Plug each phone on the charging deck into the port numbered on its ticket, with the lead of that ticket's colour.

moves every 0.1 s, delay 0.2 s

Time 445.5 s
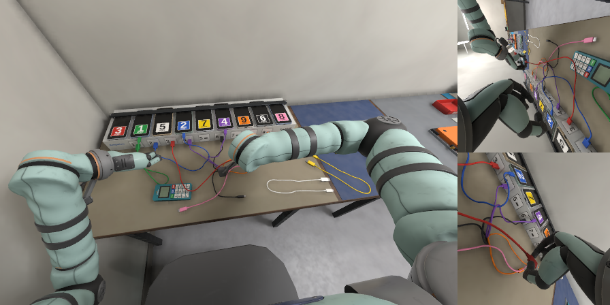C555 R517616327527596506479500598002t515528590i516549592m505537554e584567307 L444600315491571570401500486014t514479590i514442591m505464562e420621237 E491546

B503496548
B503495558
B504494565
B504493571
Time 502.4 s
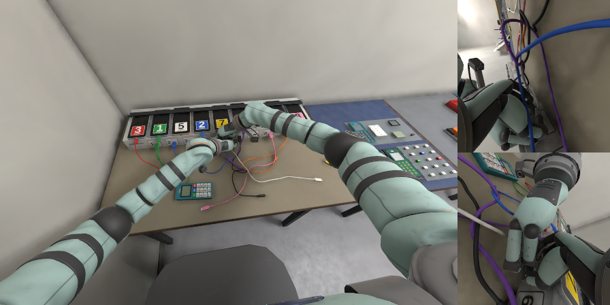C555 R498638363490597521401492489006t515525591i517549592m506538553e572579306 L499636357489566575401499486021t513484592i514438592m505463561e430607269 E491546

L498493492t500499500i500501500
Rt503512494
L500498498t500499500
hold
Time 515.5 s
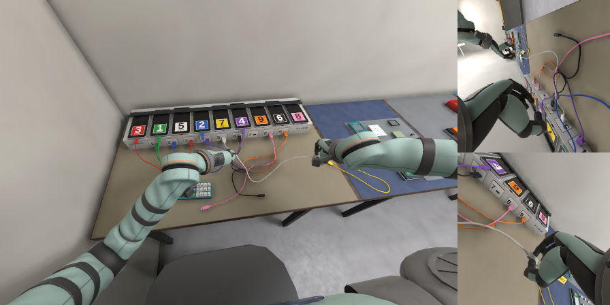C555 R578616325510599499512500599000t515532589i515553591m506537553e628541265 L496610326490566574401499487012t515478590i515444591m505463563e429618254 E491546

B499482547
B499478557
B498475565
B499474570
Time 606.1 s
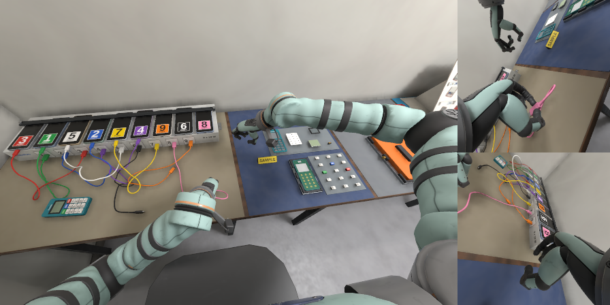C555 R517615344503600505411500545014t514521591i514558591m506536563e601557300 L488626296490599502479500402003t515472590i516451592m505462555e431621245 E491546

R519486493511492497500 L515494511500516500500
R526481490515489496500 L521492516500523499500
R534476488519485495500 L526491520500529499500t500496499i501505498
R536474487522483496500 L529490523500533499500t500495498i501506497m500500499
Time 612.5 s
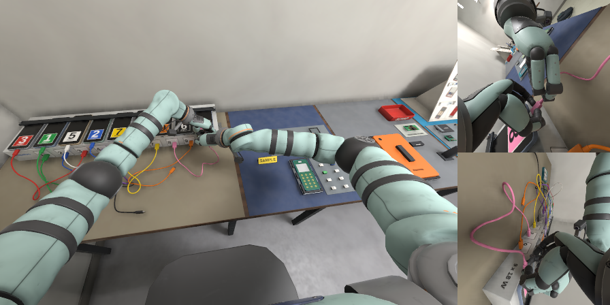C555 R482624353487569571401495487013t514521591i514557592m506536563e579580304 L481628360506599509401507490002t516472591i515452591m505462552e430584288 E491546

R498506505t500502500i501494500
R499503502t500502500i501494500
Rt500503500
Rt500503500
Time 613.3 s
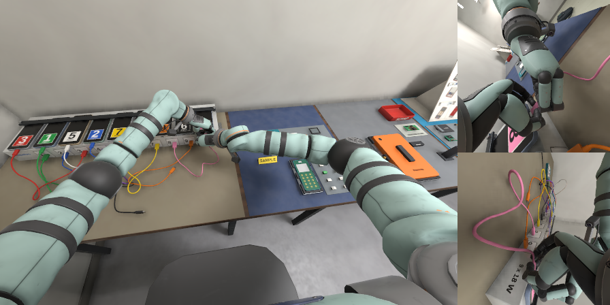C555 R480628356487569571401495487002t514527591i516547592m506536563e576582304 L481628360506599509401507490002t516472591i515452591m505462552e430584288 E491546

Rt501505497i501494496m500500498
Rt501500500i500499500m499500500
R500498500t500502501i499502501
R500498502i499504502m500500501
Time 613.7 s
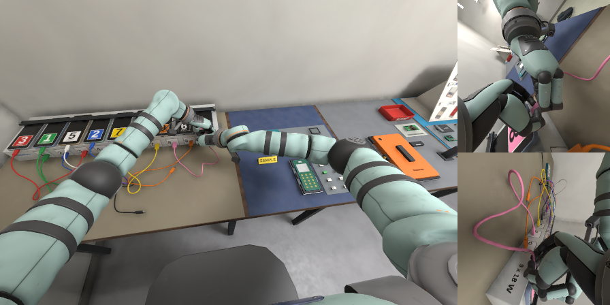C555 R481628356487569571401495487000t515531589i516544590m506536562e576582304 L481628360506599509401507490002t516472591i515452591m505462552e430584288 E491546

R500499505
R499499506i500501500 L499499501500499500500
R500499507 L499499502
R500499510501501500500 L499499502500499500500t501487493i503512492
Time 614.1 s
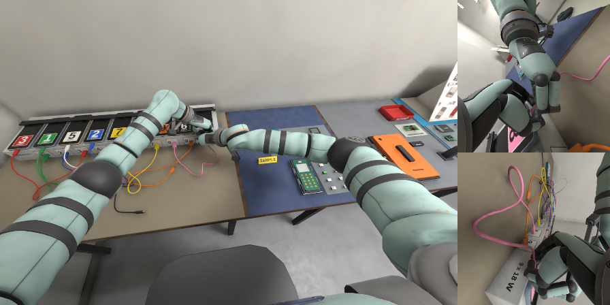C555 R480628357487569571401495487000t515531591i516547591m505536562e575581305 L480628360506599509401507490002t515472591i515452591m505462552e430584288 E491546

R501500511 L499499503i503514491
R501500511 L499499504500499500500t501487493
R501501510t499505498i500497500m500500498 L499499503
Rt500510495i501492497m500500497
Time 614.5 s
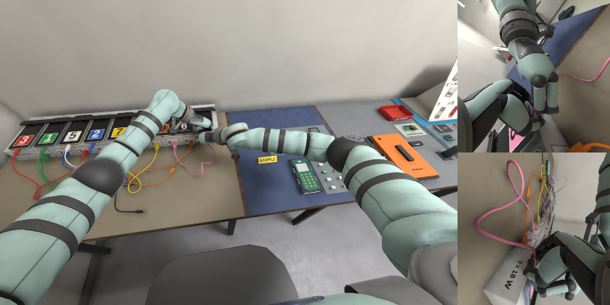C554 R480628360487569571401495487000t516532590i516547589m505536562e574581306 L480628362506599509401507489001t515471590i515452592m505462552e431583290 E491546

Rt500513493i501490496
Ri502490496m500500497
Rt500511494m500500497
Rt499508497 L500499499
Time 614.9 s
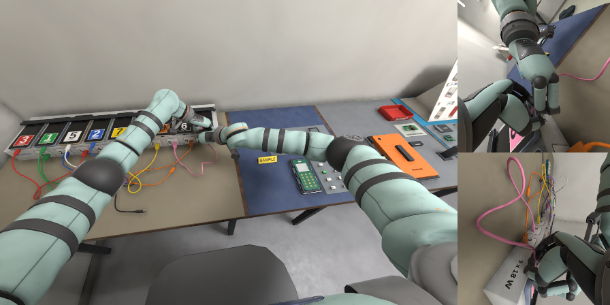C554 R481628360487569572401495487000t517535588i518546589m505537560e574581306 L480628362506599509401507488001t515471590i516452592m505462552e431583290 E491546

Rt500506497i501493497m500500497 L500499497
R500496505t500505498i501495498 Lt500489494i502512492
R499496503t499503499i500496499m500500497 Lt500491495i502511493
Rt499502500i500497500 L500499498t500489495i502512493
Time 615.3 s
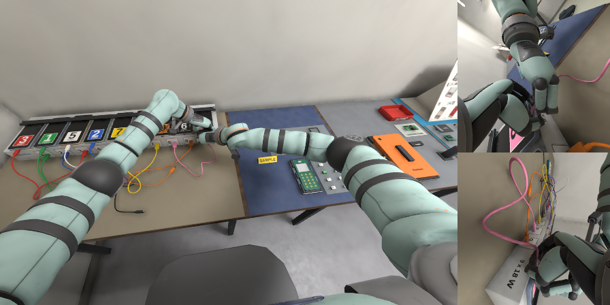C555 R481629360487569571401495487000t516536587i516544589m506537556e574581306 L480628362506599510401507488001t515471590i516452592m505462552e431584289 E491546

Rt499501500i500499500m500500498 Lt501488494i502513492
Rt499500501i500500501m500501499 Lt501487493i502513491
Ri500501501 Lt501491496i502510494
R500497503t499499501m500501501 Lt501492496
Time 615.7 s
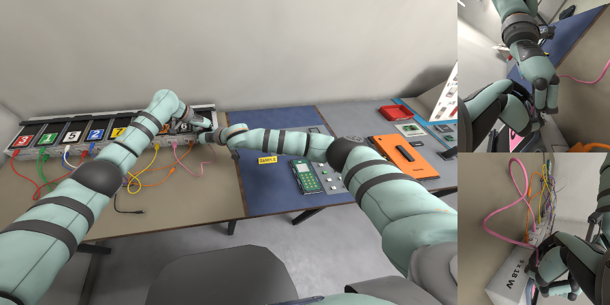C555 R480628359487569572401495487000t516535588i516544590m506537554e574581305 L480628361506599509401507488002t514471590i515452592m505462552e430584289 E491546

R500498502t498495502i499505501m500500503 Lt500493497i501508495
R500498501t498488503i498511502m500500505 Lt500491496i497509494
R500498500t497485502i497516502m500500505 Lt501489496i498510494
R499498499t498486502i497516502m500500505 Lt502488495i502512493
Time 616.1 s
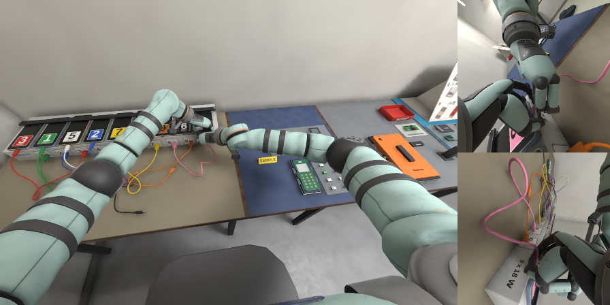C555 R481628359487569572401495487000t516533589i516545589m506537555e575581305 L480628361506599509401507488002t515472590i518453591m505462552e430584289 E491546

R498496496i498515502m500499504 Lt502489495i502511493
R499493491t499496500i499505500 L500498498t501494498i502507496
R503487486499499500500t500499499i500501500 Lt501493497i502508495
R507483483i500498500 Lt501494497
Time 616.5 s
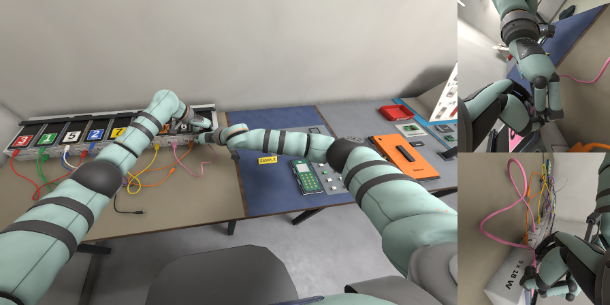C555 R480628358488569572401495487018t514519591i514562591m506537561e575581304 L480628361506599509401507488001t515471590i517452592m505463552e430584288 E491546

R508485484 Lt501494498i499507496
R508489488 Li499507495
R504493493 Lt501492497i500509495
Lt501494498i501507496
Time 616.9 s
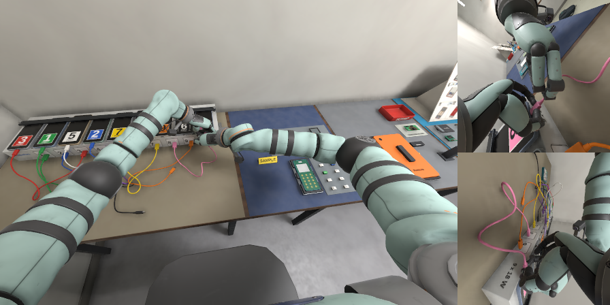C555 R483622352487569571401495487018t514518590i514561591m506536562e580580304 L480628361506599509401507488002t514472591i516452592m505463552e430584288 E491546

R500498499
hold
R500498498t500502500i500497500 Lt501495498i501505497
R500496497t500501500i500498500 Lt500498499i500502499
R500494494t501506499i501494498m500500499 Lt500501500i500499500
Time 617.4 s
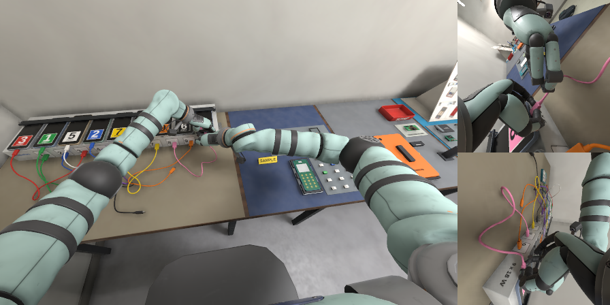C555 R484621351487569571401495487018t514518590i514561591m506536562e581579303 L480628361506599509401507488002t514472591i515452592m505463552e430584288 E491546

R502490489t500503500i500498500m500500501 Lt500502500i500499500
R504487483t501504499i501495498m499500500 Lt500502500i500498500
R507485474t500499501i500500501m500500501 Lt500503500i500498500
R510484466t500501500i500497500 Lt500506500i499493499m500500502
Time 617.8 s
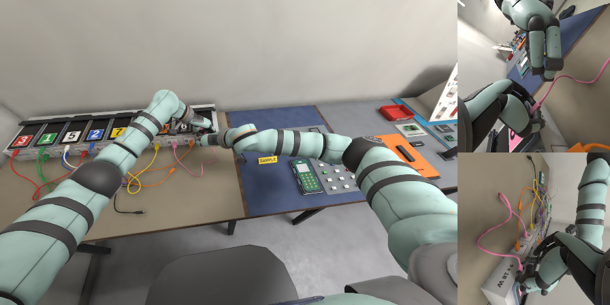C555 R485618347487569571401495486011t514522590i514556591m506536562e583579303 L480628361506599509401507488005t514474591i515450592m505463552e430584288 E491546

R513484463t500506498i501493498m500500498e517499493 L500496498i499492500m500501505
R513487464t500500501i500501501m500501500e515499493 L500493497t500503500m500502506
R510491472t500498501 L500489494i500497500m500501506
R506494482m500500501 L501484490m500500505
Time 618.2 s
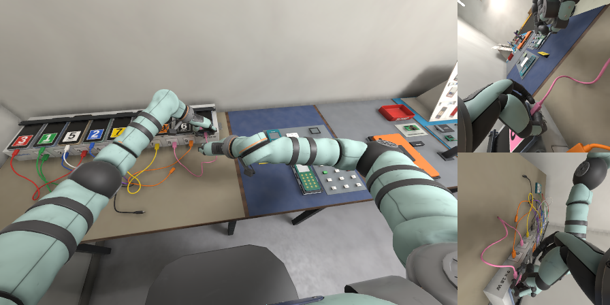C555 R489612333487569571401495486006t514525589i515552590m505536561e589579300 L480627361506599509401507488013t514479591i514444592m505463555e430584288 E491546

R502496490 L501479482m500499504
L500476474501500500500
L494474467502498501500
L487472463504497502500
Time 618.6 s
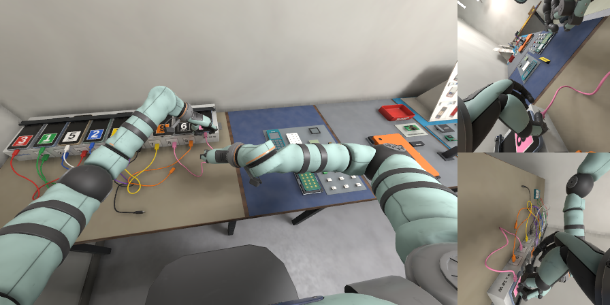C555 R491610327487569571401495486012t514522591i515556592m505537562e593580298 L481620355506599510401507488013t514479591i514442592m505464561e424585286 E491546

L478471463507496503500
L470470464510494504500
L464470466511493505500e458497472
L462470468511493505500e461494471
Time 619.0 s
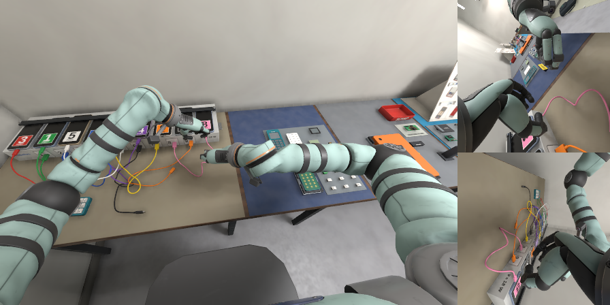C555 R491610327487569571401495486012t514522591i515556592m505536562e593580298 L474608340501598520402504483014t514479591i515442592m505463562e408588278 E491546

L466473472510493505500
L472477476509494505500
L479483483506496504500
L486488489504497502500
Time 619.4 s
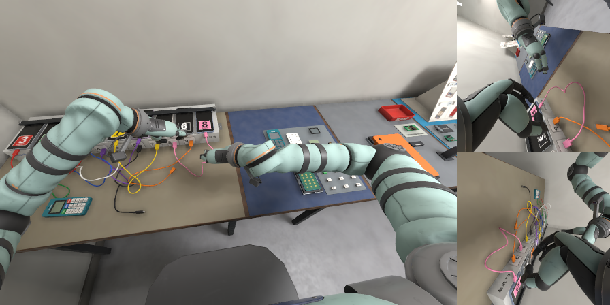C555 R491610327487569571401495486012t514522591i515556592m505536562e593580298 L458596328491593536404501473014t514479591i515442592m505463562e391585266 E491546

L493493494
L498497498
hold
hold
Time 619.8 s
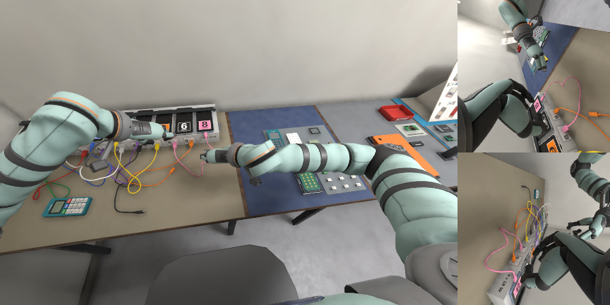C555 R491610327487569571401495486012t514522591i515556592m505536562e593580298 L453592324488591540405501469014t514479591i515442592m505463562e384582261 E491546

hold
hold
B501500505
B506499518
B512498535
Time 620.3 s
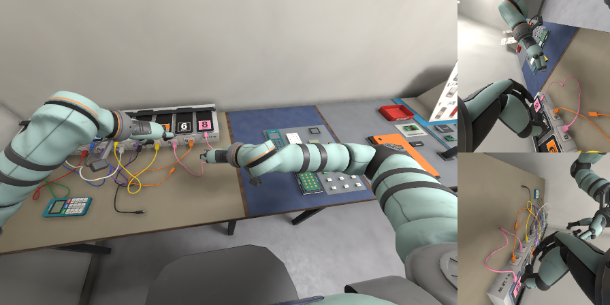C555 R491610327487569571401495486012t514522591i515556592m505536562e593580298 L453592325488591540405501469014t514479591i515442592m505463562e384582261 E491546

B516498550
B518499558
B519499558
B516498550
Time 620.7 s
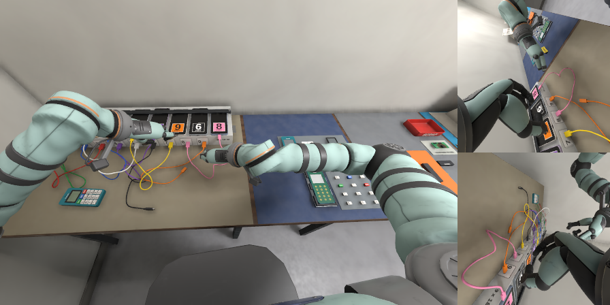C555 R491611327487569571401495486012t514522591i515556592m505536562e594580295 L453593325487591540405500469014t514479591i515442592m505463562e385582263 E491546

B512498537
B506499519
hold
hold
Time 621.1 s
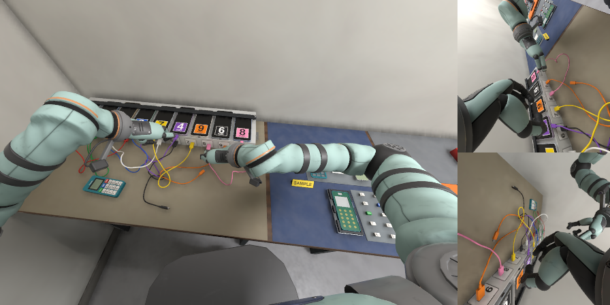C555 R492610326487569571401495487012t514522591i515556592m505536562e594580296 L453593324488591540405501469014t514479591i515442592m505463562e385582260 E491546

hold
hold
hold
hold
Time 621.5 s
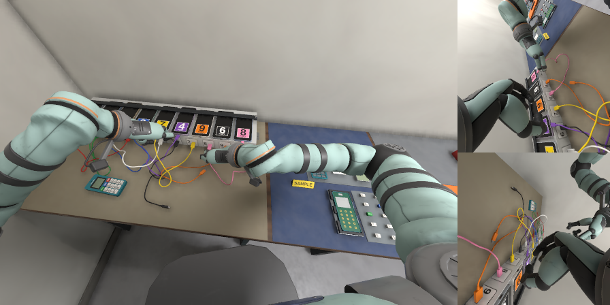C555 R491610327487569571401495486012t514522591i515556592m505536562e593580299 L453592325487591540405501469014t514479591i515442592m505463562e384582261 E491546

hold
hold
R499499499498503500500
R497500500495507499500
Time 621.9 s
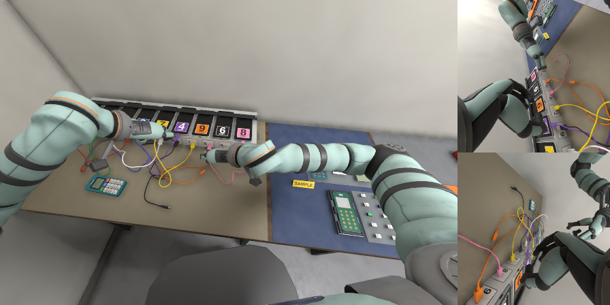C555 R491610327487569571401495486012t514522591i515556592m505536562e593580298 L453593325488591540405501469014t514479591i515442592m505463562e384582260 E491546

R494502500490512499500
R492503501486516499500
R491504502483520500500
R490505502481523502500
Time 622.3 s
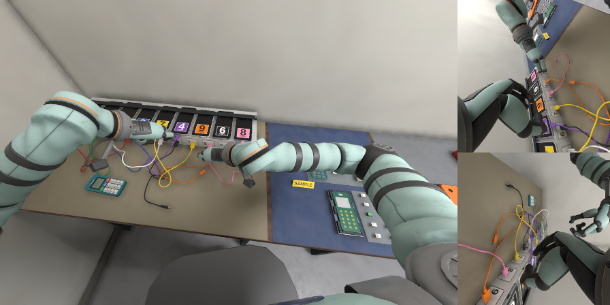C555 R490612327497577564400495501012t514522591i515556592m505536562e588582300 L453593325487591540405500469014t514479591i515442592m505463562e384582261 E491546

R490506502480525504500
R490506502480525505500
R491507502481523506500
R492508502484521507500
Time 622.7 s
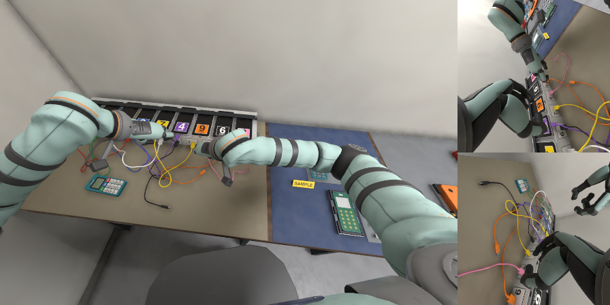C555 R486615328511592537407497536012t514522591i515556592m505536562e577586302 L453593325488591540405500469014t514479591i515442592m505463562e384582261 E491546

R495511502488517507500
R497515501491512506500
R499518500495507504500
R500521499498503502500
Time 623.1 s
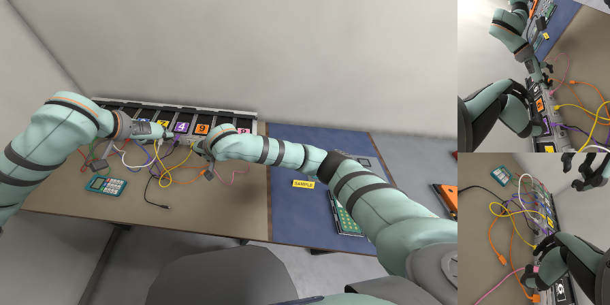C555 R483621328509599512421500562012t514522591i515556592m505536562e570590301 L453593325488591540405501469014t514479591i515442592m505463562e385582261 E491546

R500520499
R500517499
R501511499
R501507499
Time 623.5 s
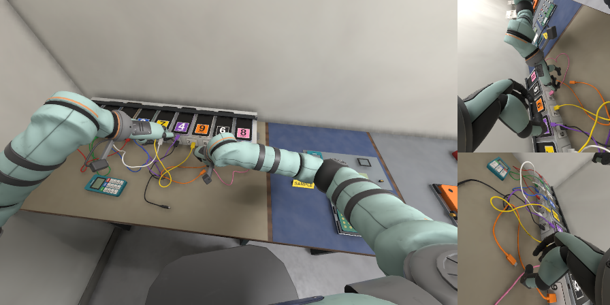C555 R482630328507599508424500565012t514522591i515556592m505536562e570595298 L453593325488591540405501469014t514479591i515442592m505463562e384582261 E491546

hold
hold
hold
hold
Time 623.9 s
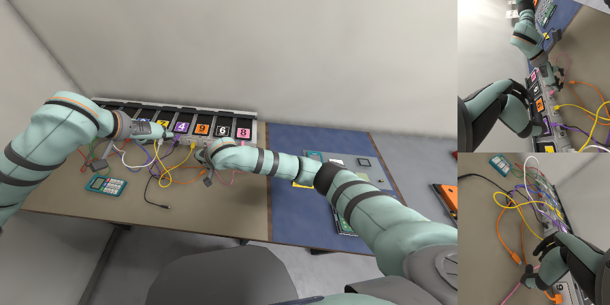C555 R482633328507599508424500565012t514522591i515556592m505536562e570597296 L453593325488591540405501469014t514479591i515442592m505463562e384582261 E491546

R499502499
R497507498
R494511497500501500500
R493514496
R495514496
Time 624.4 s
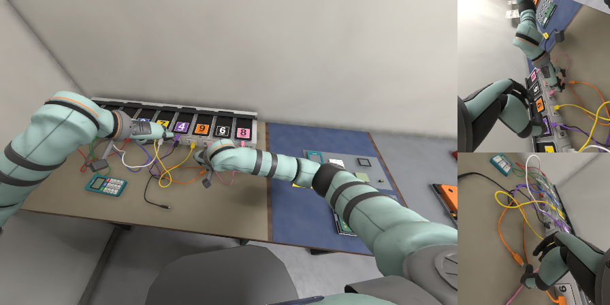C555 R481635328507599508424500565012t514522591i515556592m505536562e569597296 L453593325488591540405501469014t514479591i515442592m505463562e384582261 E491546

R497512497
R499510499
R500508499
R501505499
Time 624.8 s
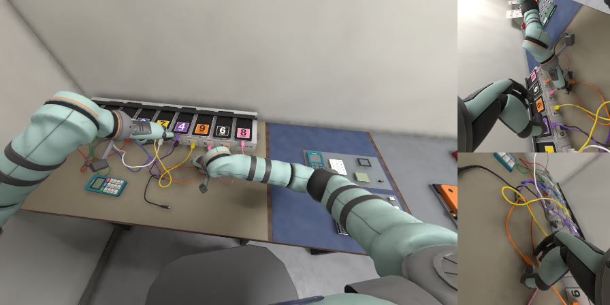C555 R479642327507599508425500566012t514522591i515556592m505536562e566600294 L453593325488591540405501469014t514479591i515442592m505463562e384582261 E491546

R501503499
hold
Ri499501501
hold
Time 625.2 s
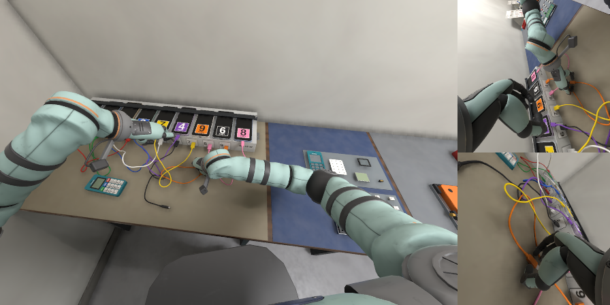C555 R478644327507599508425500566012t514522590i515556591m505536562e566601293 L453593325488591540405501469014t514479591i515442592m505463562e384582261 E491546

hold
Rt500505500i500496501 Lt500503500i499497500
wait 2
Ri501495501
Rt501502500
hold
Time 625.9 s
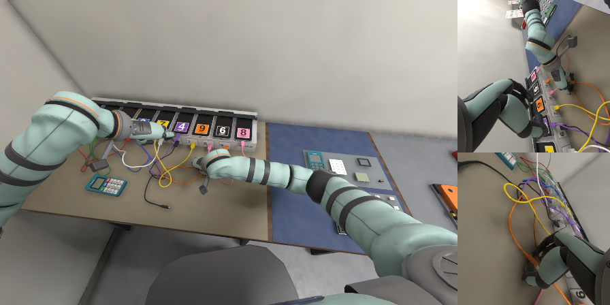C555 R478644327506599508425499566007t514526590i515555591m505536562e566601293 L453593325488591540405501469018t514481591i514439592m505463562e385582261 E491546

Rt500502500i500495500
Rt500502500i500495500
hold
Rt500498500i500500501
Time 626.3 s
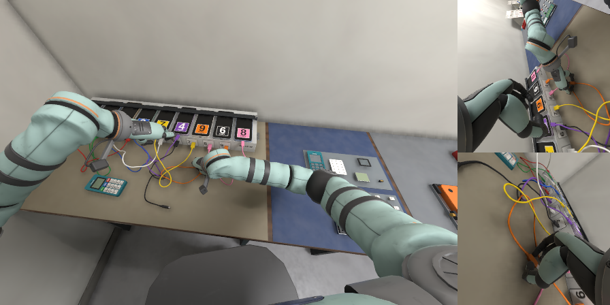C555 R478644327506599508425499566004t515528591i515552591m505536562e566601293 L453593325488591540405501469018t514482591i514439592m505463562e385582261 E491546

R502502499t500501499i500498499
Rt501504497i501495497m500500498
Rt501507497i501493497m500500497
hold
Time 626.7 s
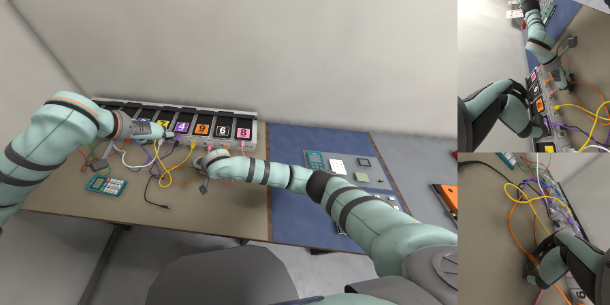C555 R478644327506599508425500566003t515528590i515551591m505536562e566601293 L453593325488591540405501469018t514482591i514439592m505463562e385582261 E491546

R502500499m500500497e500497503
R502499499m500500497
R501495499i501493498
R501490499m500500497
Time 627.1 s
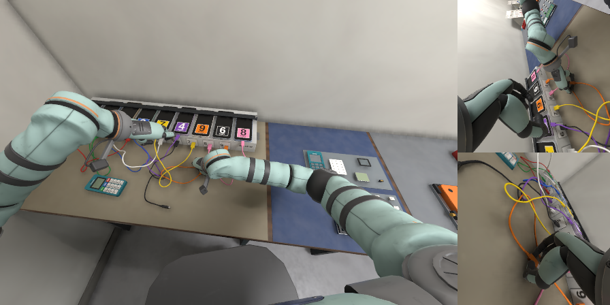C555 R478644327506599508425500566002t515529590i515550590m505536558e566601294 L453593325488591540405501469018t514482591i514439592m505463562e385582261 E491546

R500482500
R498474502
R496470504500498500500t501507497i501493497m500500498
R493467507500495500500
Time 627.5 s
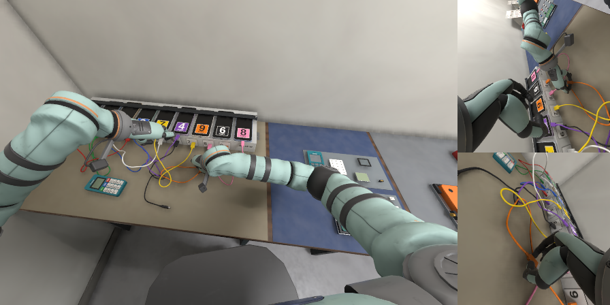C555 R478639327507599508425500566002t515529590i515549591m505537555e566599295 L453592324488591540405501469018t514482591i514439592m505463562e384582261 E491546

R491470510500490500500 L502501500501501500500
R490477513500482500500 L504504500504504501500
R490483515500476501500m500501499 L508510501508509501500
R491489516500473501500 L512516503512514501500
